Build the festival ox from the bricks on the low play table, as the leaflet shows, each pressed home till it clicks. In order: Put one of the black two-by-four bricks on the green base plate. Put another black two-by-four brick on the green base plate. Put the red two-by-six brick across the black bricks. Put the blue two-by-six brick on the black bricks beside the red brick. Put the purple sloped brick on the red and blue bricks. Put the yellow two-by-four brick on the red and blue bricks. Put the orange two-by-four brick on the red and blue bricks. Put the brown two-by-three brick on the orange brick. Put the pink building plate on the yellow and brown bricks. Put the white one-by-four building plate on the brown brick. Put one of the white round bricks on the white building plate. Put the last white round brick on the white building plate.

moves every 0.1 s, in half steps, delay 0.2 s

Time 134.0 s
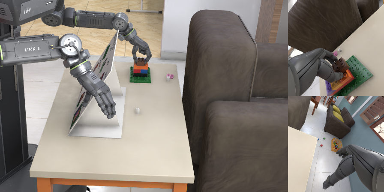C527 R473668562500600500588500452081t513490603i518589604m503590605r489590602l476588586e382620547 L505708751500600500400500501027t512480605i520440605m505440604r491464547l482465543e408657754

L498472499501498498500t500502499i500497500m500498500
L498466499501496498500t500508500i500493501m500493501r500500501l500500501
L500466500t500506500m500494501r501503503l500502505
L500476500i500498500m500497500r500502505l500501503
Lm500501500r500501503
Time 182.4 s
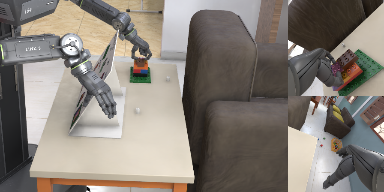C527 R473668562500600500588500452081t513490603i518589604m503590605r489590602l476588586e381620547 L506710760500600500400500502017t514481591i514442592m505462553r492465548l482466544e417635777

hold
L497500500t499497499i500505498r500499499l500499499
Lt500499500i500502500r500499500l500500499
L499498502t500501500i500499500r500501500l500500501
L499496502t500502500r500501500l500501501
L499492502t500503500i500498500
L497488500500498500500t500503500i500497500
L497486500499496502500t499504500i499495500m500501504r500500502l500500502
L497488500m500502506r500501505l500500503
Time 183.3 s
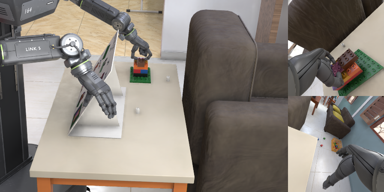C527 R473668562500600500588500452081t513490603i518589604m503590605r489590602l476588586e381620547 L506710760500600500400500502019t514483591i514440592m505462553r492466548l482466544e417635777

L497490500499496502500m500501506
Li500499500m500500505l501502503
Lm500499504r500500503l501501503
Lr500500502l500500501
Lt500499500l500500501
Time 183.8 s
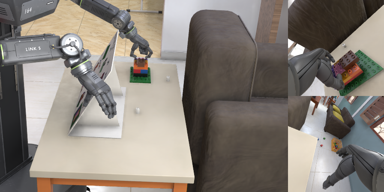C527 R473668562500600500588500452081t513490603i518589604m503590605r489590602l476588586e381620547 L506708760499600499400499499025t513487591i513436592m505464560r492467552l482467547e416635777

Lr500500501l500500501
Lt500498500i500503500
Lt501495500i501505500
Li501505500
L499500502i501505500
Li500505500
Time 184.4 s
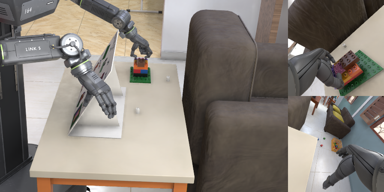C527 R473668562500600500588500452081t513490603i518589604m503590605r489590602l476588586e381620547 L506708760499600499400499499020t514483591i514439592m505463562r492467555l482467550e416635777

Lt500498500i500505500
Lt500497500i500505500
Lt500496500i500505500
Lt501496500i501505500
Lt501496500i501505500
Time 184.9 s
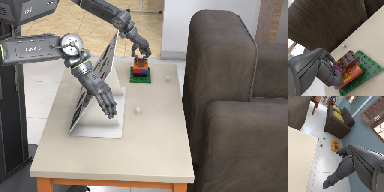C527 R473668562500600500588500452081t513490603i518589604m503590605r489590602l476588586e381620547 L506708760499600499400499499012t514479591i515446592m505463562r492467555l482467550e416635777

Lt500496500i500505500
Lt500497500i500505500
Lt500497500i501505500
Lt500497499i501505499
Lt500496499
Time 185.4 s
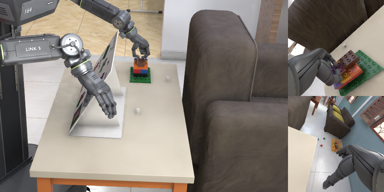C527 R473668562500600500588500452081t513490603i518589604m503590605r489590602l476588586e381620547 L506708760499600499400499499002t515474591i515454592m505463562r492467555l482467550e416635777

Lt500495500
Lt500496500
Lt500496500
L498500499t500495500
Lt500497500
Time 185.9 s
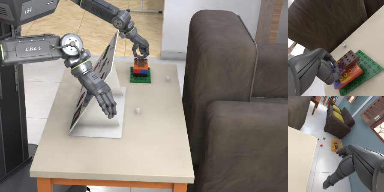C527 R473668562500600500588500452081t513490603i518589604m503590605r489590602l476588586e381620547 L506708760499600499400499499000t515468591i516458591m505463562r492467555l482467550e416635777

Lt500498498i500503498m500500499r500499500
Lm500500498r500499498l500500498
Lt501498498m500500497
Lm500500497r500500498l501500498
L499500502r499500498l501499498
L499504502
L500508500501502498500m500500499
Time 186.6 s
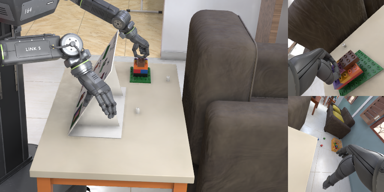C527 R473668562500600500588500452081t513490603i518589604m503590605r489590602l476588586e381620547 L506708760499600499400499499000t515467590i516458591m505463559r492466553l482467547e416635777

L498510499
L498510499
L497512500t501491496i502508496
L497514500t502485491i503513491m500500499r500499499l500500499
L499514502t502482489i503515488m500500498r500500498l500500498
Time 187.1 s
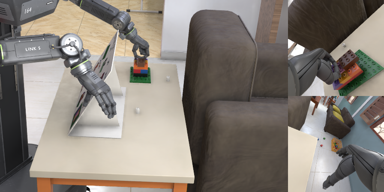C527 R473668562500600500588500452081t513490603i518589604m503590605r489590602l476588586e381620547 L506710760500600500400500500000t515467590i516458590m505463558r491466551l482466546e416635777

L499516502m500500497r500500498
Lr500499498l500499498
Li503515489m500500498r500499498
Lm500499498
Lr500499498
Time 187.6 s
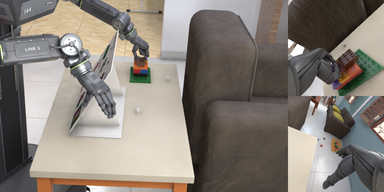C527 R473668562500600500588500453081t513490603i518589604m503590605r489590602l476588586e381620547 L506710760500600500400500500000t515466589i517458590m506463554r491465549l482465544e416636777

Ll500500499
hold
L497510500
L497500500
L497490500
L498488499
hold
Li504516488
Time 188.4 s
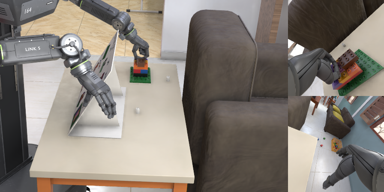C527 R473668562500600500588500452081t513490603i518589604m503590605r489590602l476588586e381620547 L506710760500600500400500500000t515466590i516458591m506462553r492464547l481465543e416635777

hold
Lt503483488
hold
L499500502
L499506502t502484489i503514489m500500499r500499499l500499499
L499512502t501489493i502509493m500500498r500499498
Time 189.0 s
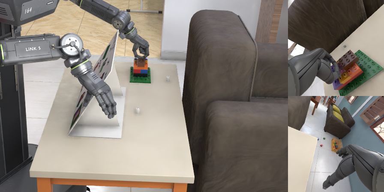C527 R473668562500600500588500452081t513490603i518589604m503590605r489590602l476588586e381620547 L506709760500600500400500500000t515466591i516458591m506462553r492464547l481465543e416635777

L497516500t500495496i501504496l500499498
L497518500t500499499i501500499m500499499l500500499
L497518500t500496498i501503498m500500502r500501502l501501502
L498520499t501490494i502510494m500501504r500501503l501501503
L498520499t502484490i503515490m500501503
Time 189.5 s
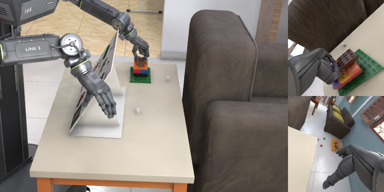C527 R473667562500600500588500453081t513490603i518589604m503590605r489590602l476588586e381620547 L506710760500600500400500500000t515466589i517458590m506462551r492463545l481464541e416636777

Lm500500501
Lm500500499r500500499
Lt503483490i504516490l500500499
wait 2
L497504500m500499499
L497492500r500499500
L497488500
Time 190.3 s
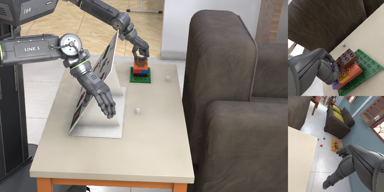C527 R473668562500600500588500453081t513490603i518589604m503590605r489590602l476588586e381620547 L506710760500600500400500500000t515466589i516458589m506463553r492464547l481465543e417636777

hold
L498492499t503482488
Li504515488
hold
hold
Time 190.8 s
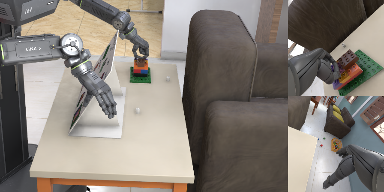C527 R473667562500600500588500452081t513490603i518589604m503590605r489590602l476588586e381620547 L506709760500600500400500500000t515466590i516458591m506462552r492464547l481465543e416635777

L490490502500506500500t503483488
L477482502500514500500t502489493i502508493m500501502r500501501l500500501e489472514
L459480503500526500500t500502499i499494499m500501503r500501502l501501505e476458519
L441486503500538500500t499513501i498483501m500501508r500502507l501501504e471444523
L422496503500552500500t499516502i498483502m500501505l501502505e468438523
L407506506500562500500i499489501l500501503e452456507
